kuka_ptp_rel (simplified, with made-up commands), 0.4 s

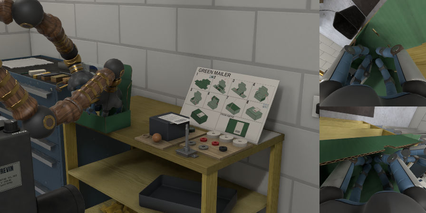R joints 6 30 -22 83 37 -94 -29, 756 -2 25, 12 49 -86, 58 67 46, 17, tips 0 -17 177, 19 0 178, 0 19 179, -21 0 180. L joints -44 89 117 89 -65 -80 -139, 747 66 56, 11 -45 -88, -5 89 -46, 35, tips 0 27 179, 28 -1 179, 0 -27 179, -27 -1 179. Torso joints 402. Base. Camera -244 -1490 573, 64 72 -27, 74 -67 0

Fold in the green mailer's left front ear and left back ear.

R: PTP_REL {A1 0.05, A2 -0.06, A3 -0.06, A4 0.08, A5 0.00, A6 0.01, A7 0.01}
R: GRIP(51.0)
R: SET_ring({ring_x 1.2, ring_y -0.1, ring_z -0.8})
L: PTP_REL {A1 -2.11, A2 3.24, A3 -1.98, A4 8.02, A5 1.47, A6 -0.61, A7 -6.53}
L: GRIP(64.5)
L: SET_thumb({thumb_x 0.0, thumb_y 17.4, thumb_z 0.0})
L: SET_index({index_x 21.3, index_y 1.3, index_z -1.8})
L: SET_middle({middle_x -0.4, middle_y -17.2, middle_z -0.1})
L: SET_ring({ring_x -22.0, ring_y 0.6, ring_z -1.8})
